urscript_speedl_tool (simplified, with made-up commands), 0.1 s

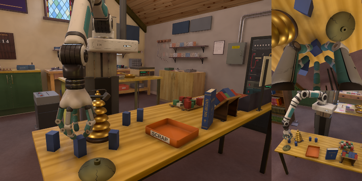R -193 245 524, 0 100 0, -68 0 -73, 47, tips 0 -32 146, 30 -10 146, 18 26 146, -18 26 147, -30 -10 147. Camera 1055, 0 19 98, 100 -2 0

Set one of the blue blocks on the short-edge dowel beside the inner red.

speedl(in_tool([0.000, -0.001, 0.050, 0.00, 0.00, 0.00]), a=5)
rq_move(179)
set_thumb([0.000, 0.000, 0.000])
set_index([0.000, 0.000, 0.000])
set_middle([0.000, 0.000, 0.000])
set_ring([0.000, 0.000, 0.000])
set_little([0.000, 0.000, 0.000])
